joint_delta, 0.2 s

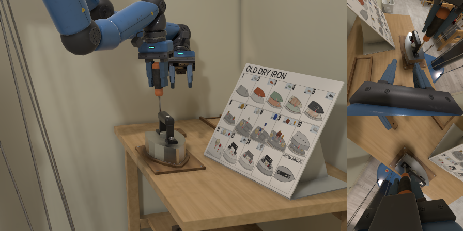R joints -43 22 85 -2 -105 -10, 442 111 1015, 4 0 -100, 79 -62 3, 30. L joints 19 34 46 43 -108 59, 542 222 990, -20 -76 -62, -97 26 0, 44. Torso joints 841. Base. Camera 72 -1555 1296, 23 95 -22, 97 -25 -3

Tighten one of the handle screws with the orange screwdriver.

R500498492500510775470 L500504493499502498500 B500500500
